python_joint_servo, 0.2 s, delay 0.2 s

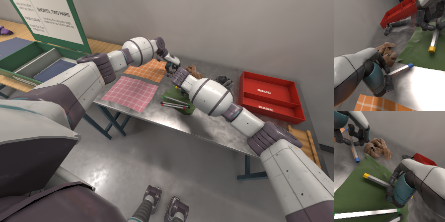R joints 72 10 -76 88 17 -95 90, 717 127 39, 0 0 -100, 93 -36 0, 0, tips 24 42 133, 27 71 136, 9 56 79. L joints 81 35 -70 48 104 -56 -61, 885 298 25, 0 -1 -100, -51 86 0, 1, tips 24 -42 133, 27 -70 135, 9 -56 79. Torso joints 513. Base. Head 24 57. Camera 156 29 671, 49 22 -84, 41 -91 0
right.servo_j([1.260, 0.176, -1.324, 1.535, 0.296, -1.667, 1.570])
right.gripper.move(0.000)
right.move_thumb(0.024, 0.042, 0.133)
right.move_index(0.027, 0.071, 0.136)
right.move_middle(0.009, 0.056, 0.079)
left.servo_j([1.418, 0.614, -1.218, 0.844, 1.811, -0.985, -1.062])
left.gripper.move(0.001)
left.move_thumb(0.024, -0.042, 0.133)
left.move_index(0.027, -0.070, 0.135)
left.move_middle(0.009, -0.056, 0.079)
torso.move(0.513)
base.move(0.000, 0.000, 0.000)
head.move(0.421, 1.001)

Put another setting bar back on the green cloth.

right.servo_j([1.260, 0.186, -1.320, 1.494, 0.294, -1.600, 1.539])
right.move_thumb(0.025, 0.048, 0.131)
right.move_index(0.028, 0.066, 0.132)
right.move_middle(0.009, 0.056, 0.078)
left.gripper.move(0.000)
left.move_thumb(0.024, -0.047, 0.131)
left.move_index(0.028, -0.064, 0.132)
left.move_middle(0.008, -0.056, 0.079)
head.move(0.420, 1.001)
